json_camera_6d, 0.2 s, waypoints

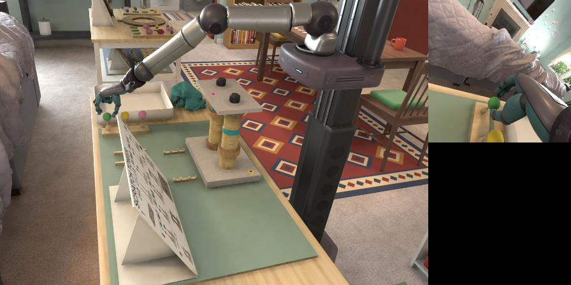R -430 -121 1434, -27 82 50, -96 -25 -12, 38, tips 15 20 125, 24 73 125, 7 73 125, -10 40 66, -21 39 59. Base. Camera 773, 8 -86 -51
{"arm": {"position": [-0.430, -0.121, 1.434], "rotation": [-0.024, 0.510, -0.860, -0.962, -0.247, -0.119], "gripper": 0.038, "thumb": [0.015, 0.020, 0.125], "index": [0.024, 0.073, 0.125], "middle": [0.007, 0.073, 0.125], "ring": [-0.010, 0.040, 0.066], "little": [-0.021, 0.039, 0.059]}, "base": [0.000, 0.000, 0.000]}

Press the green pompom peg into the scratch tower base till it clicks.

{"arm": {"position": [-0.431, -0.111, 1.440], "rotation": [-0.024, 0.510, -0.860, -0.961, -0.249, -0.121], "gripper": 0.030, "thumb": [0.015, 0.025, 0.125], "index": [0.024, 0.068, 0.125], "middle": [0.007, 0.068, 0.125], "ring": [-0.010, 0.040, 0.066], "little": [-0.021, 0.039, 0.059]}, "base": [0.000, 0.000, 0.000]}
